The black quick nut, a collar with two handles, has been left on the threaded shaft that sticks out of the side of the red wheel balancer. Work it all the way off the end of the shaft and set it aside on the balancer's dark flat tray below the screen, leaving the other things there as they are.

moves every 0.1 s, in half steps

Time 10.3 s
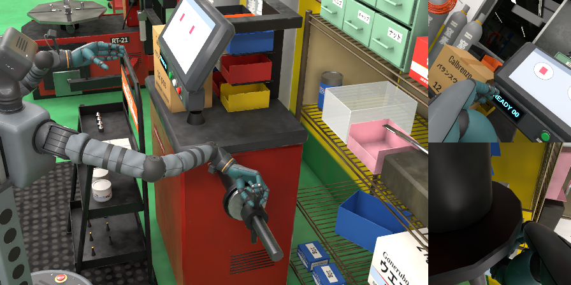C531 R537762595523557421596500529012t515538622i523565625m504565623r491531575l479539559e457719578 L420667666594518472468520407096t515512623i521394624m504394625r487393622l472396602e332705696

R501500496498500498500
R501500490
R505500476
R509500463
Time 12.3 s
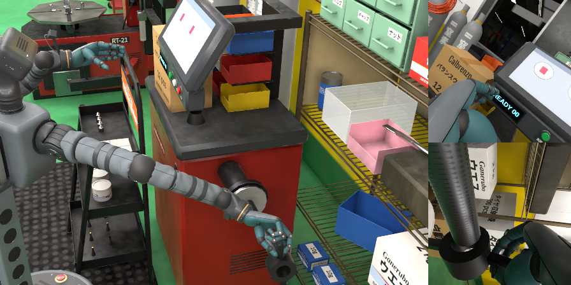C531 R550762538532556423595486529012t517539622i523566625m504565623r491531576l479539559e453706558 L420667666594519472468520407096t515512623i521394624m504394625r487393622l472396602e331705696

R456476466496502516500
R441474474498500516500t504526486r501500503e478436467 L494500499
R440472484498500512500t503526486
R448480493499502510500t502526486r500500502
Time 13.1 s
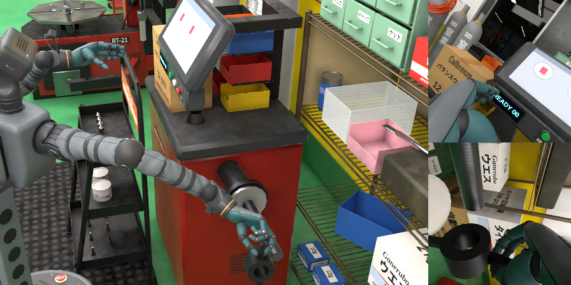C531 R535756532523558422596499528012t517539621i523566625m504565623r491530579l479539559e447689551 L420667666594518472468520407096t515512623i521394624m504394625r487393622l472396602e331705696

R494496503
R478488513508502499500
R460480525516506498500
R445472533526510499500
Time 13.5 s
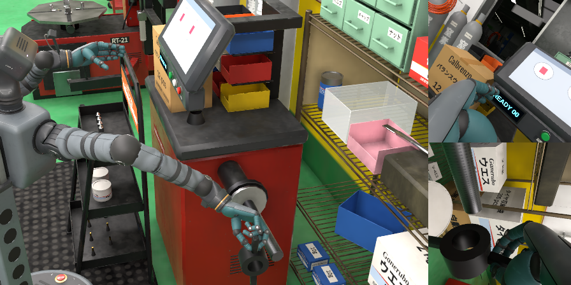C531 R531755535522562425596497526012t516539621i523566625m504565623r490530579l479539559e445685549 L420667666594518472468520407096t515512623i521394624m504394625r487393622l472396602e331705696

R437468536534512501500
R439464534536512499500
R443464535536510499500
R447466535538510499500
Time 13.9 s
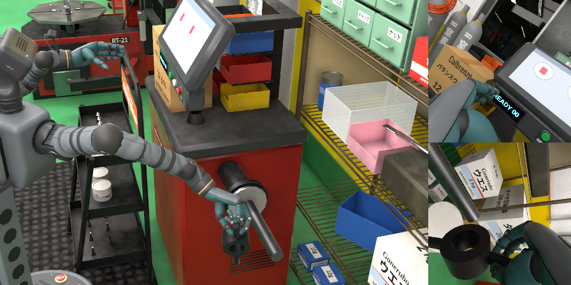C531 R518748544517579441598491517012t516539621i523566625m504565623r490530579l479539559e435674544 L419667666594518472468520407096t515512623i521394624m504394625r487393622l472396602e331705696

R451466536538512499500e455476476
R455468536538512499500t504526486r501500498
R457470539538510499500r501501498
R460470543539510497500r502501497
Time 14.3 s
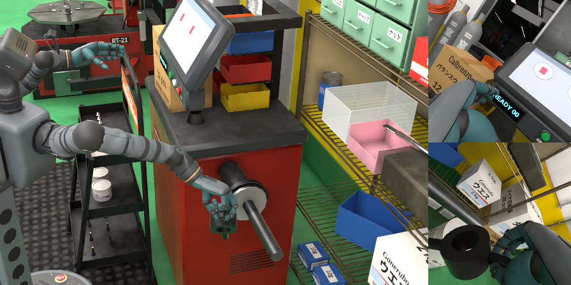C531 R507741554514593468599486504012t517539622i523566625m504565623r491531576l479539559e425669539 L420667666594518472468520407096t515512623i521394624m504394625r487393622l472396602e331705696

R461472547539510497500t503526486r501501500
R463474552539510497500t502526486r500500502
R464476556537510497500r499500505
R465476562537510497500
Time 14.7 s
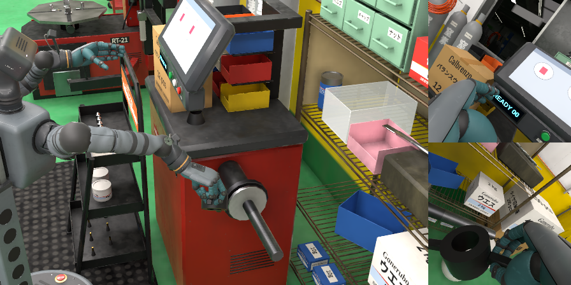C531 R501737565515598490599484494012t516539622i523566625m504565623r492530576l479539559e417668535 L420667666594518472468520407096t515512623i521394624m504394625r487393622l472396602e331705696

R467480566537512495500
R468482572539512495500e494524483
R467484578537512495500e504530484
R468486587537512493500t505526486r499501500
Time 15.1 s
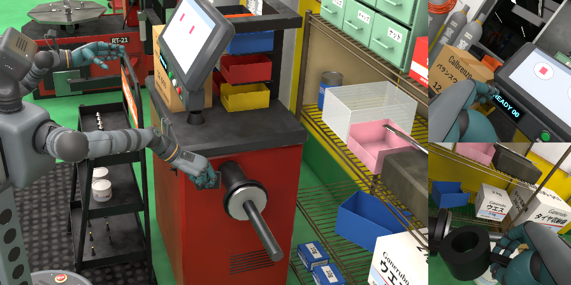C531 R494732584520596518596484478012t516539622i523566625m504565623r492530577l479539559e416673532 L420667666594518472468520407096t515512623i521394624m504394625r487393622l472396602e331705696

R471488593537512493500
R473492599535512493500r498501501
R472494601533514492500t504526486
R474496601533514492500r499501504
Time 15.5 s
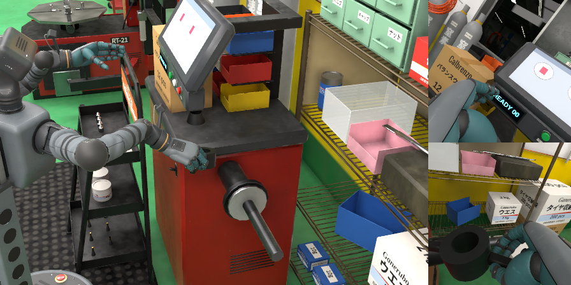C531 R489731607528588539593485465012t516539622i523566625m504565623r490530576l479539559e426680534 L420667666594518472468520407096t515512623i521394624m504394625r487393622l472396602e331705696

R478496604531514492500r501501505
R480498604529512494500
R480500604527512494500
R483502599523512493500
